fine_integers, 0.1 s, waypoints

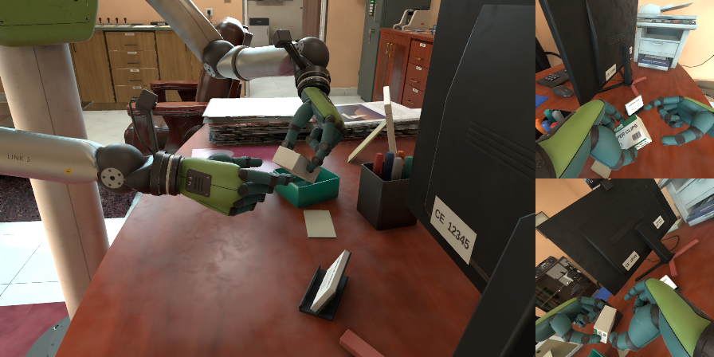R 645 69 139, 19 97 -18, 98 -19 0, 42, tips 15 7 124, 15 86 125, 6 44 74, -10 39 64, -22 39 59. L 648 143 135, -9 -61 -79, -99 14 0, 28, tips 15 -18 124, 15 -76 125, 6 -45 63, -10 -42 56, -22 -41 51. Camera 992 -352 380, -58 69 -42, 77 64 0
64524,6894,13927,-14931,-12319,-12444,4249,1510,734,12443,1495,8585,12541,631,4380,7397,-1015,3911,6393,-2153,3882,5882,64757,14311,13539,17002,-19454,5773,2778,1498,-1759,12421,1522,-7597,12540,640,-4477,6269,-1001,-4232,5604,-2177,-4139,5102

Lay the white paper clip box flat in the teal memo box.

64182,5340,14250,-14933,-12322,-12480,4341,1475,663,12444,1481,8556,12536,632,4385,7414,-1020,3935,6479,-2145,3883,5961,64059,15542,13141,17856,-19423,5244,1282,1652,-4057,11913,1728,-5251,11919,640,-4479,6260,-953,-4111,5722,-2112,-4057,5169
